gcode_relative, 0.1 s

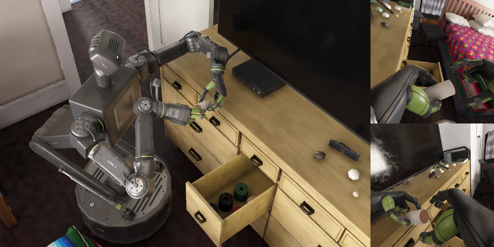R 393 62 492, 25 78 -58, 97 -19 16, 70, tips 15 4 125, 24 90 126, 6 88 125, -10 40 67, -21 39 60. L 415 132 470, -39 -69 -61, -92 35 18, 33, tips 16 -23 124, 24 -71 125, 6 -71 125, -10 -43 56, -22 -42 51. Camera 856 -990 1650, -29 61 -73, 91 42 -2

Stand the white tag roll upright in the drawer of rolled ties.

T1 G91 G1 X2.1 Y7.8 Z-2.9 A0.0 B0.0 C0.0 S61.5
T1 M100 (thumb) 0.0 1.3 -0.2
T1 M100 (index) 0.0 3.2 0.0
T1 M100 (middle) 0.0 -2.9 0.0
T2 G91 G1 X0.0 Y0.0 Z0.0 A0.0 B0.0 C0.0 S18.2
